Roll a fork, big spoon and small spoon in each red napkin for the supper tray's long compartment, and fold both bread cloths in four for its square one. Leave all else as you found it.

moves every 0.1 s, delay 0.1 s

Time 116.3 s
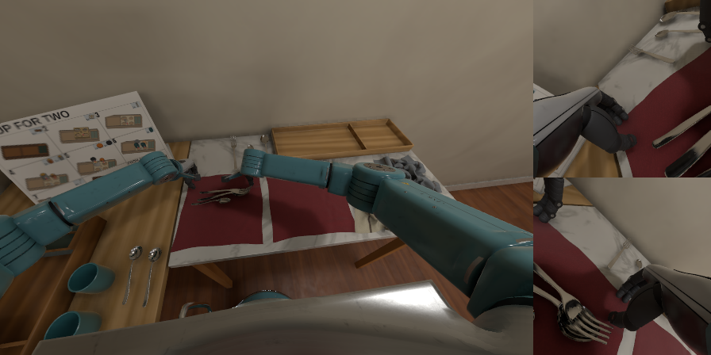C552 R485635354500600499486501599029t514525624i521569625m504569625e556576304 L430635350500600499514499401030t515476625i521431626m504430626e391571268

hold
Li500499500m501500500
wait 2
R500502499t501502500i500499500 L499503498t500498500i500501500m500502500
R500502498t501507499i500495499m500498500 Lt500496500i500503500m500503500
R501502497t502515497i500490498m500495499 L500503497t500493498i500504499m500502499
R501502497t501515496i500489497m500494498 L500503496t501484495i500511497m500505498
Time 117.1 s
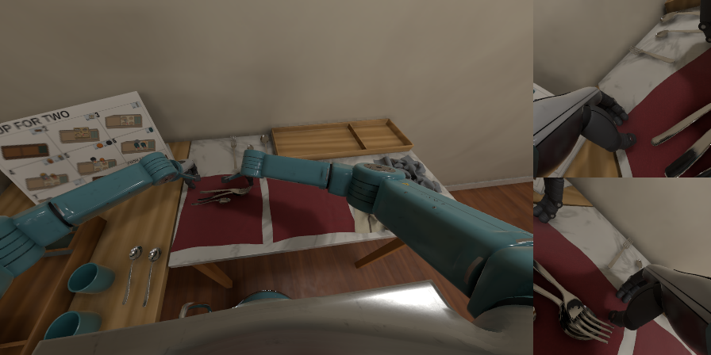C552 R485635353500600499486501599024t515529624i521566625m504568625e557576304 L430635350500600499514499401026t515473625i521432625m504433625e391572268

R501502498t502519493i500487496m500493498 L500503496t502476492i499516495m500508497
R500501498t501513495m500494498 Lt502479493i499514496
R500500498t499488504i500507503m500502502 L500501498m500505499
R500500498t499488505i500507503 L500500498t501492497i500507498m500504500
Rt500499501i500499500m500500501 Lt501493498i500507498
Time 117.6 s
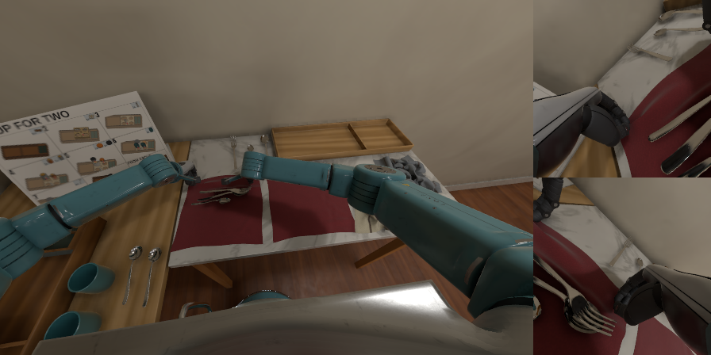C552 R485636352500600498486502599005t516540621i521558623m504562624e557576304 L431636348500600498514498401000t516453619i520444622m504441622e391572267

Rt500498501i500503501m500501501 Lt501497500i500505499
Rt499496501m500499501 Lt501500501i500503500m500500501
Rt499493502i500504502 Lt500502501i500502500m500499501
Ri500504501 L500501500t500504502i500500501m500499502
Ri500503501m500501501 Lt500504502i500499501m500499501
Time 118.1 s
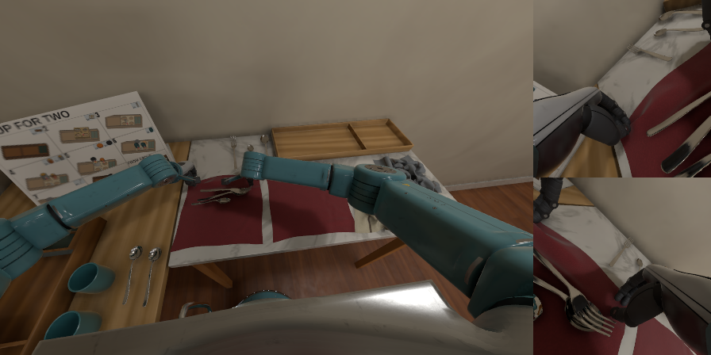C552 R485635352500600499486501599013t515533624i521560625m504562625e557576304 L430635348500600498514498401000t516456621i521445624m504443623e391572267

Ri500504501 Lt500505502i500498501m500499501
hold
Lt500500501i501500500
Lt501491497i500505498m500502499
Ri501503501 L500501500t502482493i499511496m500505498
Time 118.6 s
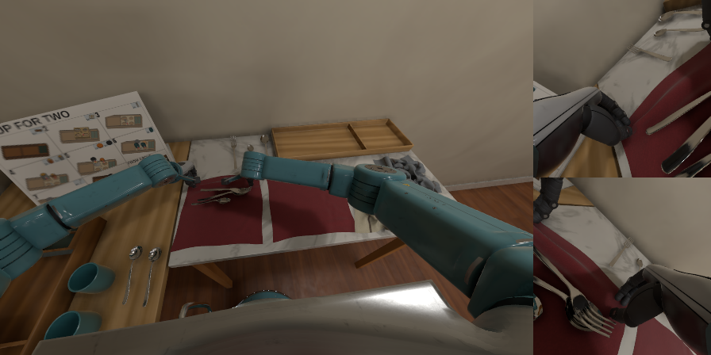C552 R485635352500600499486501599015t515532624i521562625m504562625e557576304 L430635348500600498514498401001t516460623i521445624m504442624e391572267

Ri501504501m500502501 Lt502480491i499512495m500507497
hold
Ri500504501 Li500512495
hold
hold
Lm500503500
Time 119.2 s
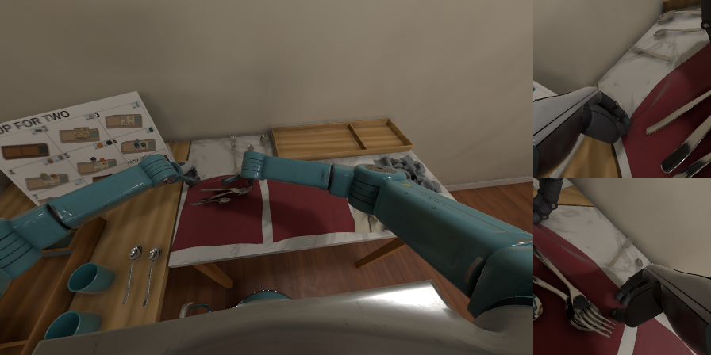C552 R485635352500600499486501599016t515531624i521563625m504562625e557576304 L431635348500600498514498401000t515452621i522447624m504448622e391572267

Lt503485493
Rm501502501 Li497512495m500503499
L500501501i497513495
Ri500503501 Lm500503498
Lt504484493i500514494
Ri500502501 Lm501504499
Rm499501500 Lt501504503i501502501m500500503
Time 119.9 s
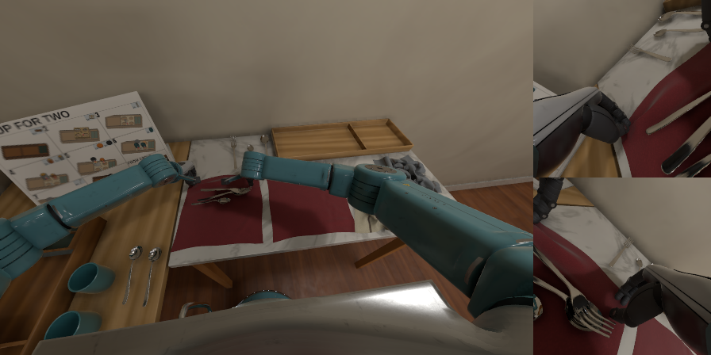C552 R485635352500600499486501599017t515531624i521563626m505563626e557576304 L431635348500600498514498401000t514453621i520447624m504448623e391572267

R501502500 Lt501504503i499502501m500501502
R502500501 Lt501502502i499503500m500503501
R502498502 Lt501497500i499505499m500505500
R503496504 Lt501496500
R502494504t500497500i500502499m500502499 Lt501495499i499503499m500501499
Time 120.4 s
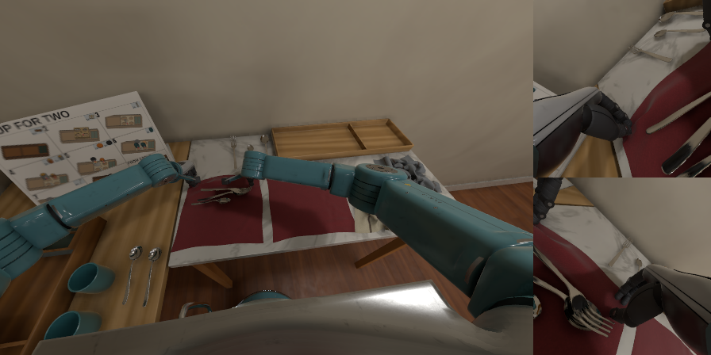C552 R485635352500600498486502599018t515531624i521564626m504564626e558576304 L431635348500600499514499401000t514457625i522449625m504450625e391572267

R503494502i500501499m500502500 Lt502487496i499509497m501504498
R503496501499500500500t500497500m500502500 Lt503478490i498515493m501507496
R502497501t500496500i500503500m500503500e502494503 Lt504473487i498518491m501509495
R502497501499500500500m500503500e501494503
R502498500t500495500i500505500m500505500e501497502 Lt505474488
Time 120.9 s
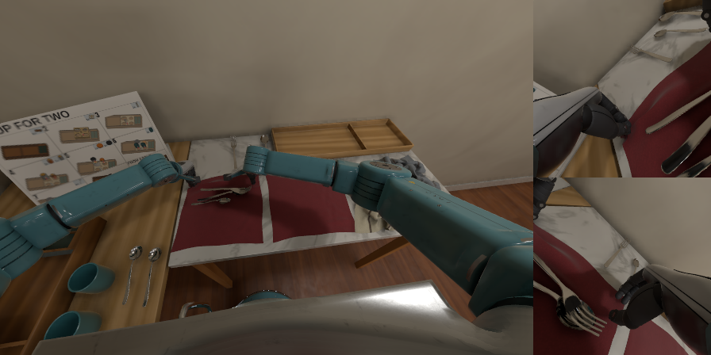C552 R487632353500600498486502599023t515528624i521566625m504566625e559575305 L431635348500600499514498401000t513456624i519449625m505452625e391572267

R501499499499500499500t500497500i500502500m500503500e501500501
R501500499t500494500i500505500m500505500 Li498517492
R500500499499500500500t500497500i500502500m500502500
R500500498t500494500i500506500m500506500
R500501498t500498500i500502500m500502500
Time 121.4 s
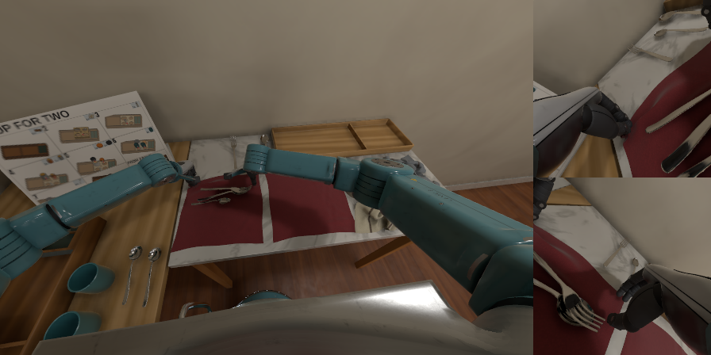C552 R487631352501600496486504599036t515521624i521572626m504572625e560574305 L430635348500600499514498401000t514455624i521450625m505452625e391572267

R501501498t501494500i500506500m500506500
R501501498t501498500i500502500m500502500
R500501498499500500500t500493500i500507500m500507500
R500501498t500498500i500502500m500502500
R500502499t500494500i500505500m500505500
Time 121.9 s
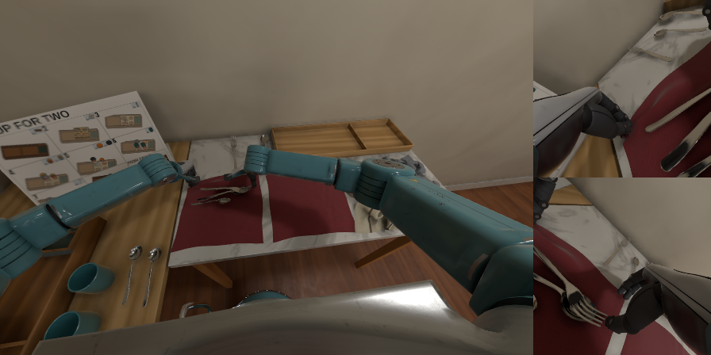C552 R488632351501600495486505599050t515515624i521579626m504580625e560574305 L430635348500600499514499401000t514455624i522450625m505452625e391572267

R500504499
R500506500
R500507500
R500506500
R500505500
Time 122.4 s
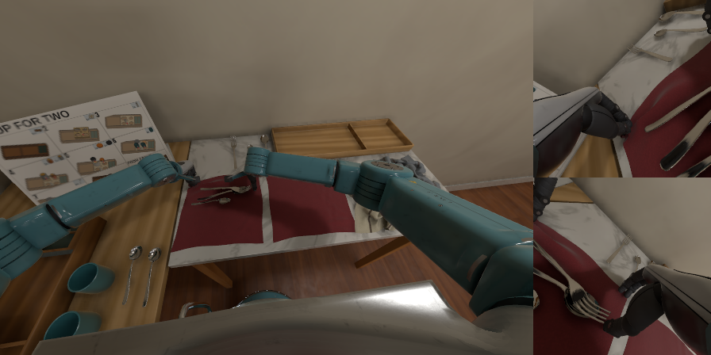C552 R488634351501600495486505599058t515510624i521583626m504583625e560575305 L430635348500600499514499401000t514455624i522450625m505452625e391572267

hold
Ri500501500
hold
Rm501501500
Rt500502500i500499500m501500500
Rt500507500i500497500m500498500
R500502499t500501500i500500499m499500500
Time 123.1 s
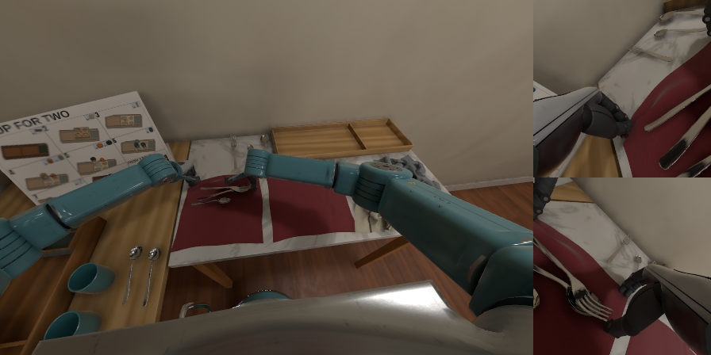C552 R488635351500600496486504599057t515511624i521582625m504583625e560576304 L430635348500600499514499401000t514455624i522450625m505452625e391572267

Rt500500501i500499500m500499500
Rt500499500
R501502498t500506499i500496500m500498500
Rt500502499i500498500
Rt500506500i500495500m500498500
R500502499t500500501i500498500m500497500
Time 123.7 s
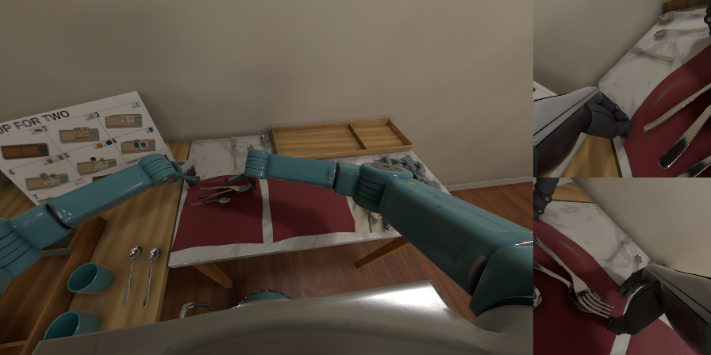C552 R488635350500600496486504599049t515516624i521580625m504581625e560576304 L430635348500600499514499401000t514455624i522450625m505452625e391572267

R501502498t500503500i500498500m500499500
Rt500508499i500495500m500497500
R501502498t500501500i500499500m500500501
R500502497t500507499i500494500m500497500
R500502497t501515497i500489498m500493499
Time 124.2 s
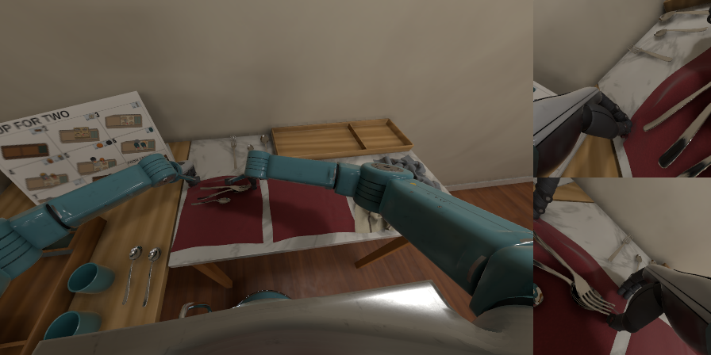C552 R488635350500600496486504599040t515522624i521576625m504578625e560576304 L430635348500600499514499401000t514455624i522450625m505452625e391572267

R501503497t502523494i500484497m500491498
R501502498t502520495i500486497m500491499
R500501498t501509498i500493499
R500500498t499499501i500499500
Rt499494503i500502502m500498501
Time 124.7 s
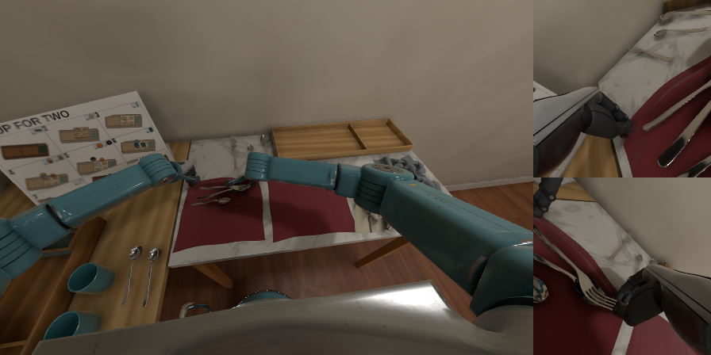C552 R488635348501600495486505599005t517543619i521559622m504567623e561576304 L430635348500600499514499401000t514455624i522450625m505452625e391572267

Rt499493503i500503502m500499501
R500501500t499494503
Rt499496502
Rt499497501
Rt500498501m500500501
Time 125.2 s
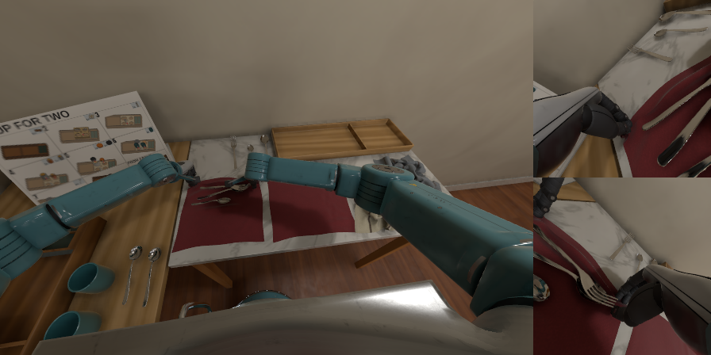C552 R488635348500600495486505599014t516535623i521561624m504565624e561576304 L430635348500600499514499401000t514454624i522450625m505452625e391572267

Ri500502501
Rt500498501
Rt500498500i500502501
Rm500499501
R501502501t500498500i500501501
R501502502t500500501
Rt500504500i500496500m500495500
Ri500496500
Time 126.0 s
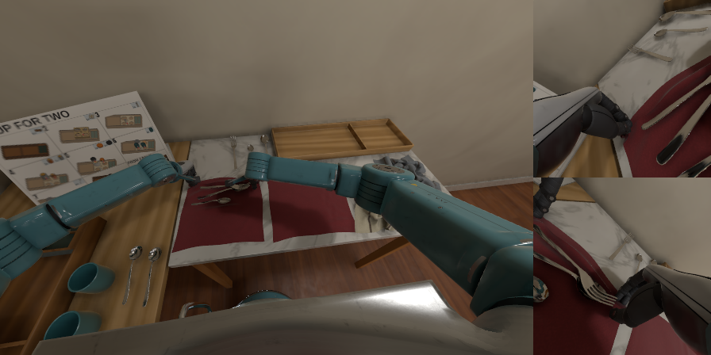C552 R488635348500600495486505599016t515531625i521561625m504563625e561576304 L430635348500600499514499401000t514454624i522450625m505452625e391572267

R501502502t500506500i500496500m500495500
Ri500496500m500495500
Rt500504500i500496500m500496500
Rt500505500i500496500m500495500
Rt500505500i500496500m500495500
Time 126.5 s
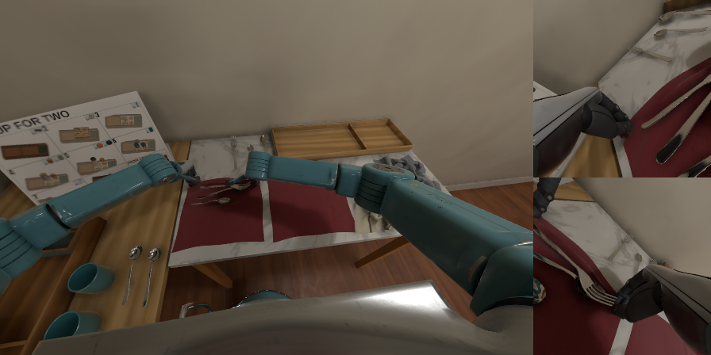C552 R488635349500600495486505599001t515539625i521554625m504555625e561576304 L430635348500600499514499401000t514454624i522450625m505452625e391572267

Rt500505500i500496500
Rt500507499i500496500m500495500
Ri500495499m500495500
Rt500505498m500499499
Rt501516494i499491496m500496497
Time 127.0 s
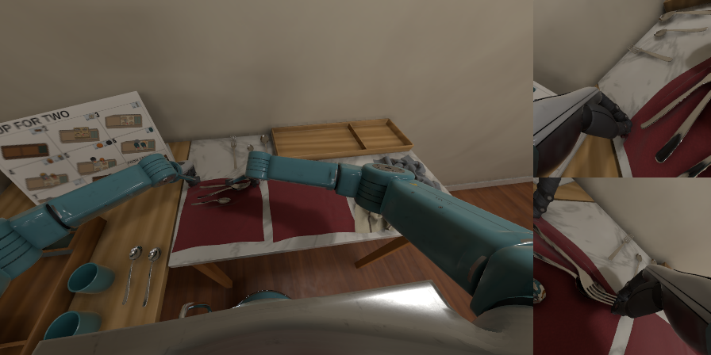C552 R488635349500600495486505599000t515539626i521552626m504550626e561576304 L430635348500600499514499401000t514454624i522450625m505452625e391572267

Rt502526490i498485494m501493496
Rt503531486i498481491m501491495
Rt503530487
hold
R501500501 L500501499
R500499501501500500500 L500499499
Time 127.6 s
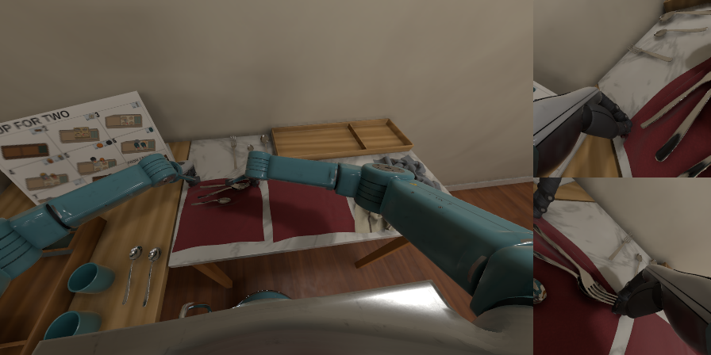C552 R488635349500600495486505599000t514541625i521551626m505550625e561576304 L430635348500600499514499401000t514454624i522450625m505452625e391572267

R500497502 L500497499
R500495502502500500500 L501494500501500500500
R499493502 L501493500
R499494502502500500500 L500494499
R499493503502500500500 L499494499
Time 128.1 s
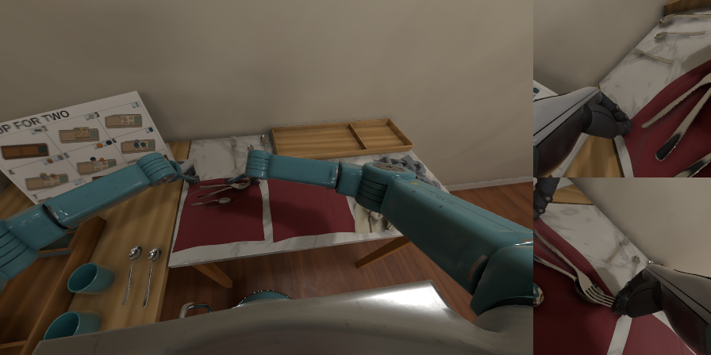C552 R488633350500600497486503599000t514541625i521551626m505551625e561576304 L431633348500600499514499401000t514454624i522449626m505452625e390571266

R499494502502500500500 L500494499501500500500
R500496501 L500495500
R499497500501500500500 L500497500
Lt501495498i499505498m499500499
hold
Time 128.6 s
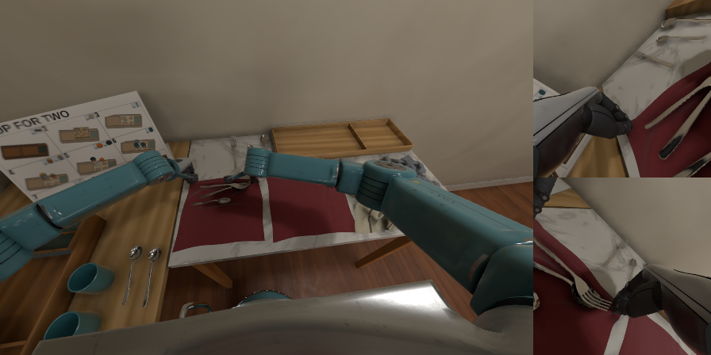C552 R488630350500600500487500599000t513541625i521550625m505551625e561575305 L431630347500600500514500401000t514454624i522449626m505452625e389570266

R500500500 Lt501495498
Lt501495497i499505498m500501499
Lt501499499i500503499m500499500
Li500502499
Lm499499500
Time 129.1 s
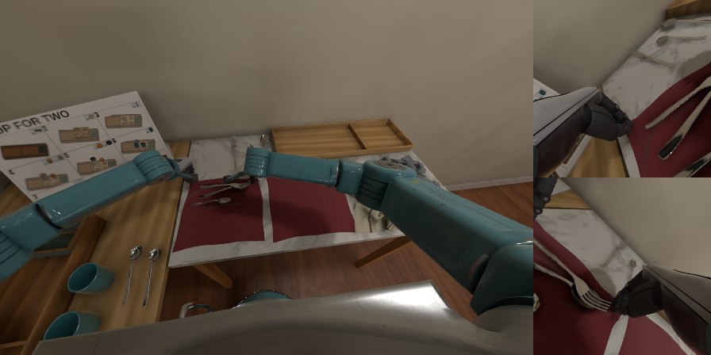C552 R488630351500600500486500599000t513541625i521550625m505551625e561575305 L431630347500600500514500401000t514456624i522448626m504450625e389570266

Lt500498499
R500499500501500501500 L500499499
R500498499 L500497498501500500500
R501496498502500500500 L500495497502500500500
R501495498503500500500 L501495496502500500500
R501495499503500500500 L501494496503500501500m501500500
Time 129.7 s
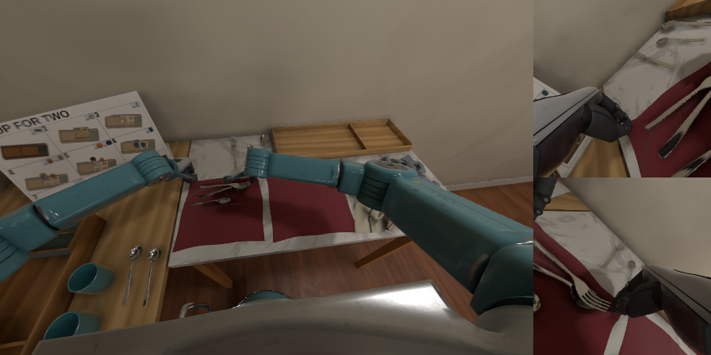C552 R488629350500600501486499599000t513541625i521550625m505551625e562575305 L431629347500600502514502401000t514456623i522448626m503450625e388570265

R500496498502500500500 L500494496503500501500
R500495498502500500500 L500494496502500500500
R500495498503500501500e503496501 L500494496502500500500
R501495498503500500500e504496501 L501493496503500500500t500499499
R501495498503500500500 L501494496503500501500i500502500
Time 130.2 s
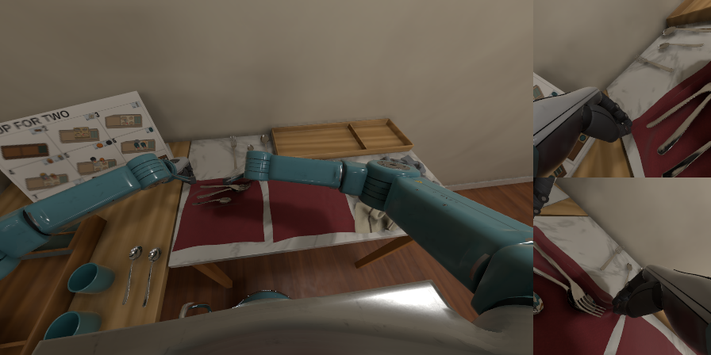C552 R488626349499600507486493599000t512541625i521550625m505552626e564574305 L431626344499600507514507401000t514456623i522448626m504450625e386569262

R500495497503500500500 L501495495503500501500
R500496496503500500500 L501495494503500500500
R500496495503500500500 L501496493503500500500
R501496495503500501500 L500496494503500501500
R501496494503500501500 L501496494503500501500
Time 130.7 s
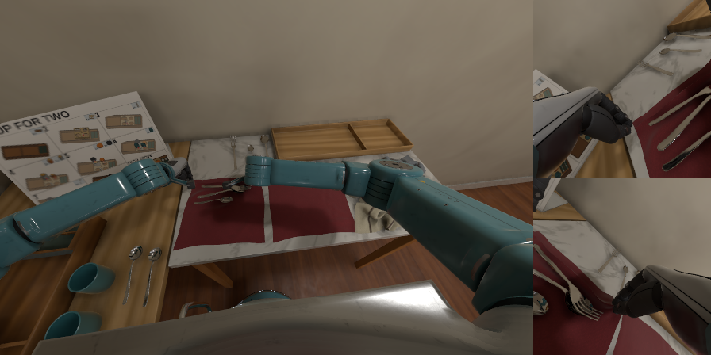C552 R488624348498599512486487598000t512542625i521549625m505552626e565575305 L431623342498599513514513402000t514457623i522449626m504450625e384570259

R501497495503500500500 L501496494503500500500
R500497495503500500500 L501496493503500500500
R500496495503500500500 L500496493503500500500
R500496495503500501500 L501496494503500500500
R500497496503500501500 L501497495503500500500
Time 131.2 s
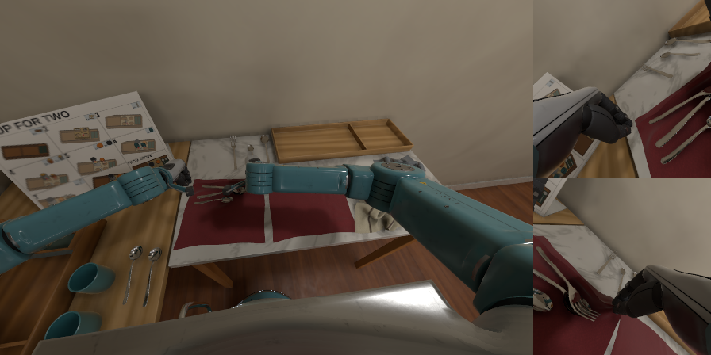C552 R488622345498598518486482597000t512542625i521549625m505552626e566576304 L432620339498598518514518403000t514457623i522449626m504450625e382570256

R500498497502500500500 L500498497
L500499498m500501500
L500499499500500501500
hold
hold
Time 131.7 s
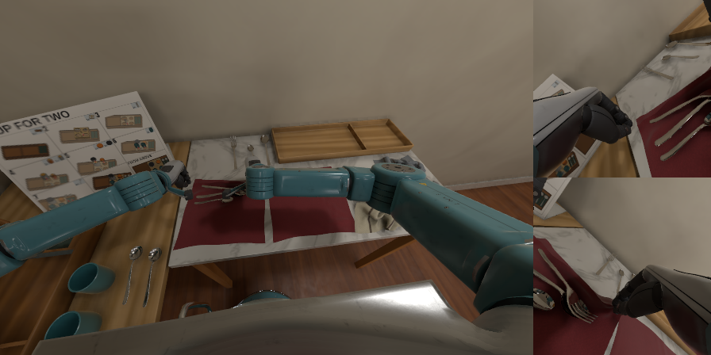C552 R488621344497598520486480597000t512542625i521549625m505552626e567576304 L432620337497598520514521403000t514457623i522449626m504451625e382570255

hold
L500502502i500501499e500497503
L500503503498500499500t500500499i500499500m500498501
L501504504497500499500t500506500i500494500m500494501
L501505505496500499500m500495501
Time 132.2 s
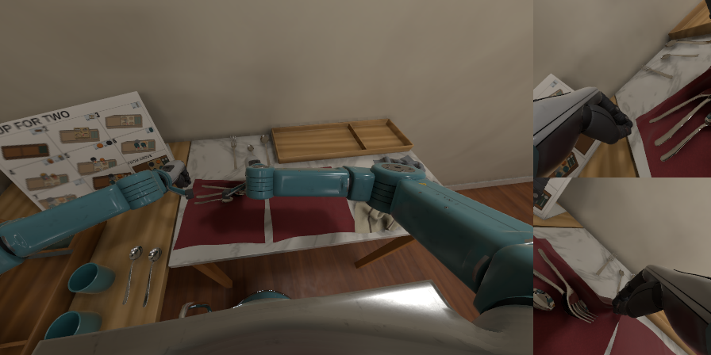C552 R488621344497598520486480597000t512542625i521549625m505552626e566576304 L432621338498598519514519403000t514459623i522450626m504450625e382569256

L500506506495500500500t500510500i500489500m500491500
L500506506495500500500t500505501i500494500m500496500
L500507506495500499500t500508501i500492500m500492500
L500506507496500499500t501504501i500496500m500495500
L501506507496500499500t501506500i499493500m500492500
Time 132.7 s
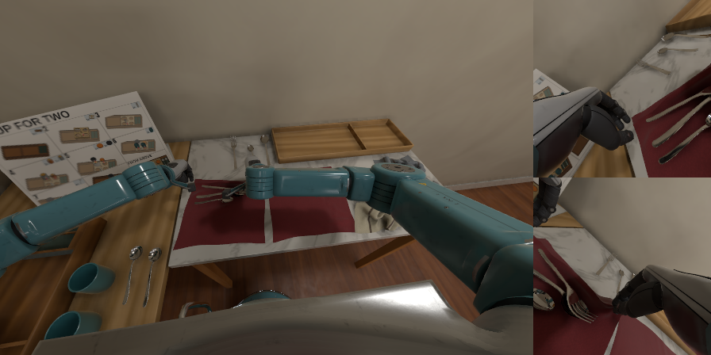C552 R488621344497598520486480597000t512542625i521549625m505552626e566576304 L432624341499599510514510401015t514469624i522438626m504440625e384569260

L501506506495500499500t501502500i499498500m500497500
L500507506495500500500t500506500i499495500m500494500
L500506506496500500500t501502501i500498500m500498500
L500506506496500499500t500506501i500494500m500494500
L501506506495500499500t500502500i500498500m500498500
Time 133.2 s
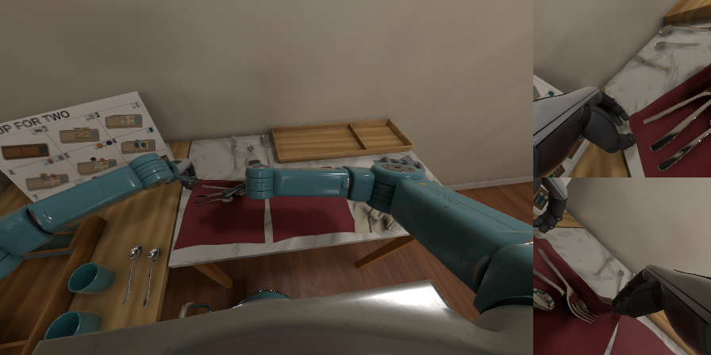C552 R488621344497598520486480597000t512542625i521549625m505552626e566576304 L432628344500600501514501401029t515475625i521431626m504432625e387569264

L500507506495500500500t500506500i500494500m500494500
L500507506496500500500t500501500i500499500m500499500
L500507505497500499500t500504500i500496500m500495500
L500507503498500500500m500497500
L500507502499500500500
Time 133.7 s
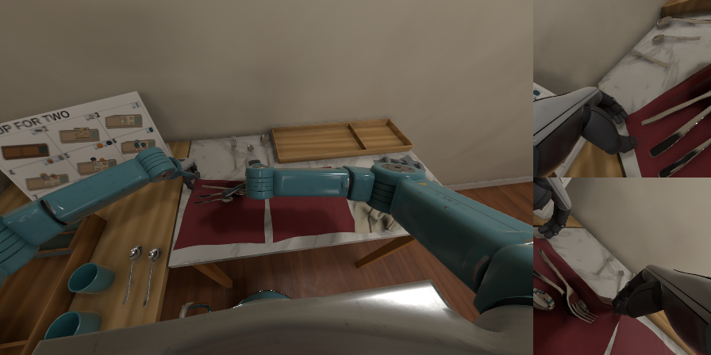C552 R488621344497598520486480597000t512542625i521549625m505552626e566576304 L432631347501600494514494401038t515480625i521427626m504426625e390570267

L500508501
L500508501
L500508500
L500506500
L500504500
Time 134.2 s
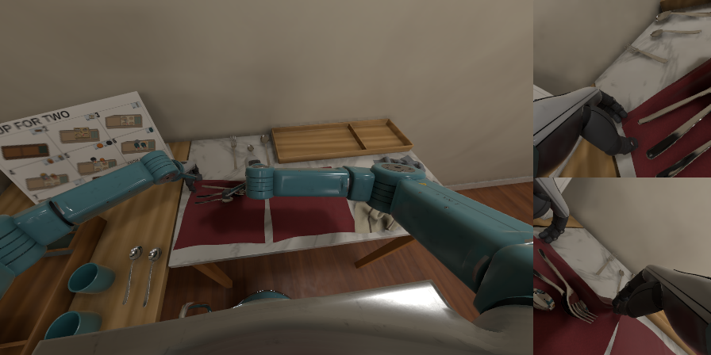C552 R488621344497598520486480597000t512542625i521549625m505552626e566576304 L432635347501600494514494401041t515481624i521425626m504425625e392571268

L500504500
R500500500 Li500499500
L500504499i500498500
hold
Lt501499500i500499500
L500504498i500500501m500501500
L500504497i500500501
Lt500499500i501500500m500502500
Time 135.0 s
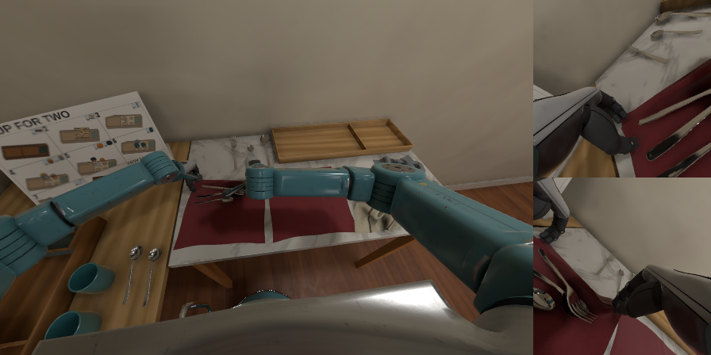C552 R488621344497598520486480597000t512542625i521549625m505552626e566576304 L432635347501600495514495401040t515481624i521426626m504426625e392572268

Lt500498500i500502500m500503500
L500504497t500495499i500505499m500501500
Lt501489498i499509498m500502499
L500504496t500499500i500501500m500501500
Lt500492499i500504500m500503500
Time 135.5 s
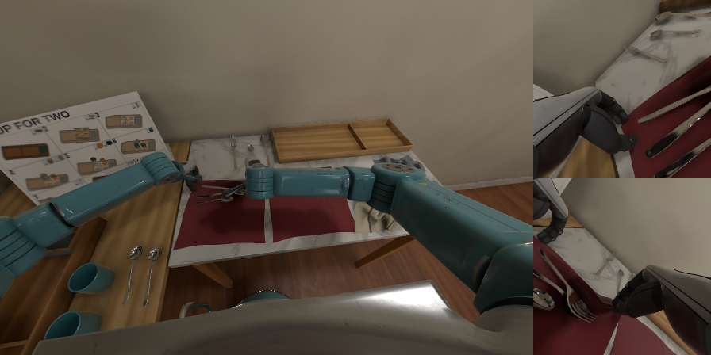C552 R488621344497598520486480597000t512542625i521549625m505552626e566576304 L433635347501600495514495401028t516474623i521432624m504429624e391572267

L500503497t499502501i500499501m500500501
L500503496t500499500
L500503496t501489497i500507498m500504499
L500503496t500498500i500503500m500504500
L500503497
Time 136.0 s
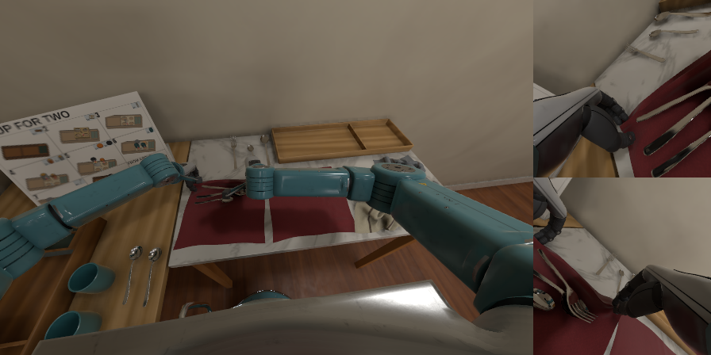C552 R488621344497598520486480597000t512542625i521549625m505552626e567576304 L433635346501600495514495401019t516468623i521435624m504432624e391572267

L500502497t499504501i500497501m500499501
Lt500493498i500504499m500501499
Lt500501501i500500501m500501501
Lt500497500i500501500m500501500
Lt501490497i500506498m500504499
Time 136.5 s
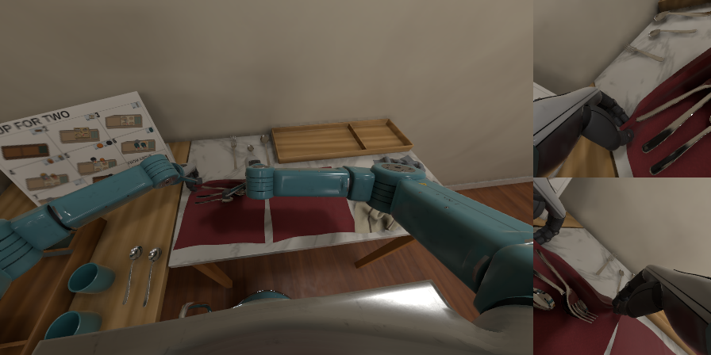C552 R488621344497598520486480597000t512542625i521549625m505552626e566576304 L433635345501600495514494401017t515468623i521438624m504435625e391572266

Lt500501501i500498501m500499501
Lt500506501m500500501
Li501494502m500498502
Li501494502
Lt500499500i501498501m500501501
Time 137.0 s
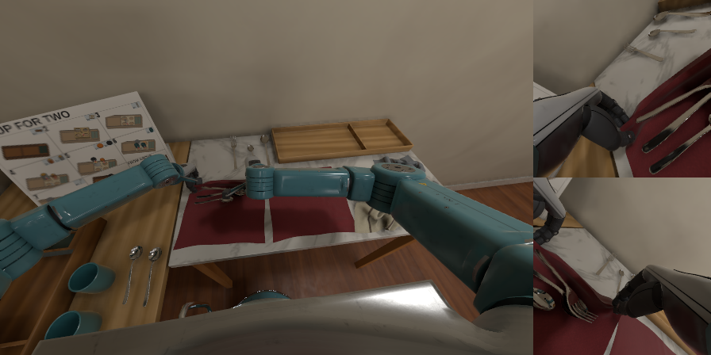C552 R488621344497598520486480597000t512542625i521549625m505552626e566576304 L433635345501600494514494401018t515470624i521438625m504436625e391572267

L499503500t500495499i500501500
Lt501483495i499509497m500505498
L499503500t503472489i499517493m500509496
L500503500t503472487i499518492m500509496
L500501501t503479490
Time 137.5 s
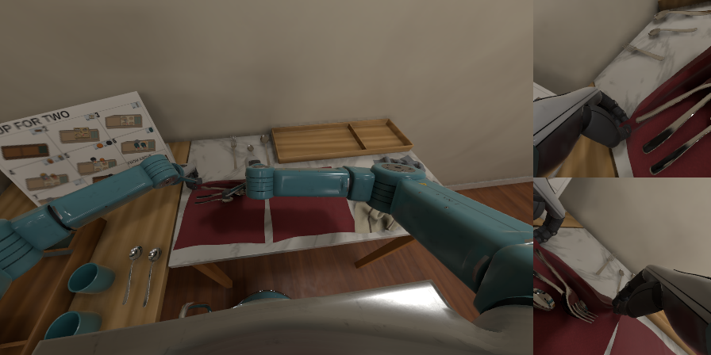C552 R488621344497598520486480597000t512542625i521549625m505552626e567576304 L433636345501600494514494401000t516457620i521444623m504445622e391572267

Lt503479490i499515494m500504499
L500501501t503478489
Lt503478489i499517493m500504499
Lt503477489i499518493
Lt503477488i499519492
Lt503476488m501504499
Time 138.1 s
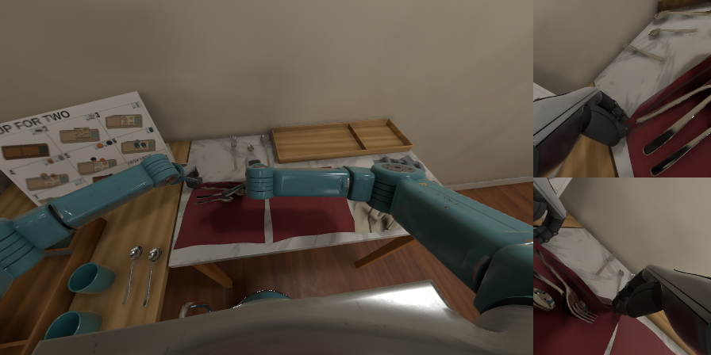C552 R488621344497598520486480597000t512542625i521549625m505552626e566576304 L433635345501600494514494401000t516456621i521444624m504448622e391572267

Li498520492m501505499
L499502500t503475487
Li499520491m500505498
Lt505473486i501521490m500505497
hold
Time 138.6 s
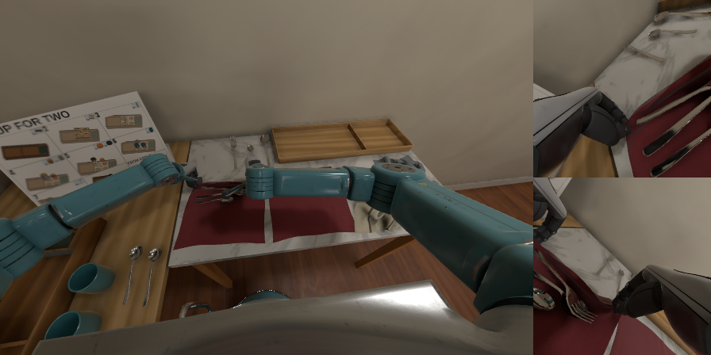C552 R488621344497598520486480597000t512542625i521549625m505552626e566576304 L433635346501600494514494401000t515457622i520445624m504449623e391572267

hold
hold
L499501499
L499500499501500500500
L500498499502500500500
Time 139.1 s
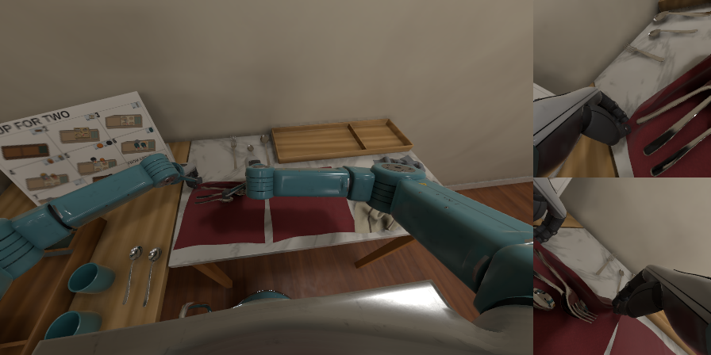C552 R488621344497598520486480597000t512542625i521549625m505552626e567576304 L433635345501600495514495401000t515457622i520445624m504449622e391572266

R500501500 L500495499502500501500
L501493499503500501500
R499501500 L501493499503500500500
L501493498503500500500
R499501500 L500493498503500501500
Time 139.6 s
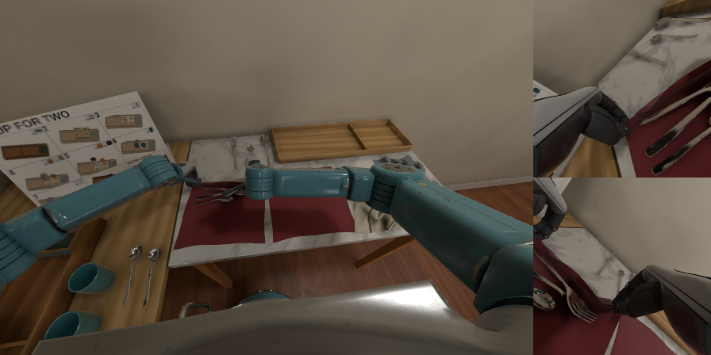C552 R488622344497598520486480597000t512542625i521549625m505552626e566576304 L433632345500600499514499401000t515457622i520445625m504449622e390572265

L501493498503500501500
R500501499 L501493499504500500500i499521490e496497498
L501494498504500500500
R500501500 L501494497503500500500m501506497
L501495496503500500500
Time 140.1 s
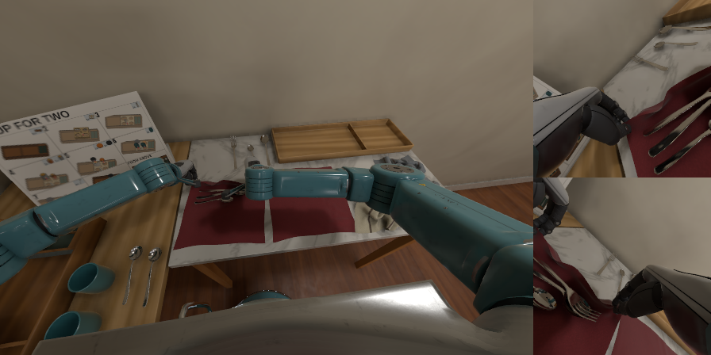C552 R488622344497598520486480597000t512542625i521549625m505552626e566576304 L433629344499600506514506401000t516457622i522445625m504449622e388571263

R499501499 L500495496503500501500
L501495495503500501500m500506497
L501494495503500500500
L501495495504500500500
L501495495504500500500
